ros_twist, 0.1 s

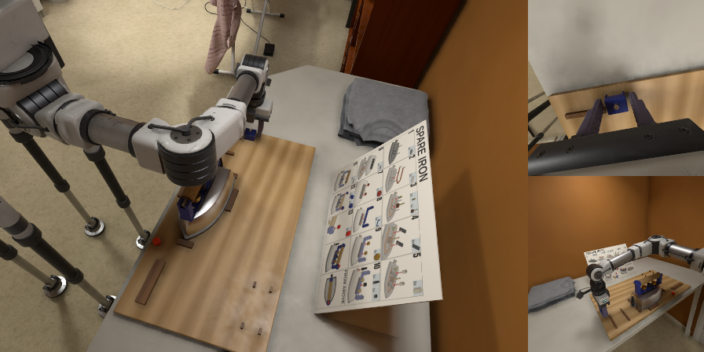R 610 304 42, 0 0 -100, 100 4 0, 46. Base. Camera 786 -374 752, -10 59 -80, 96 27 7

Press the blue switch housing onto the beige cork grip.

twist: {linear: {x: 0.000, y: 0.001, z: -0.005}, angular: {x: 0.00, y: 0.00, z: 0.00}}
gripper: {position: 0.046}
cmd_vel: {linear: {x: 0.000, y: 0.000}, angular: {z: 0.00}}
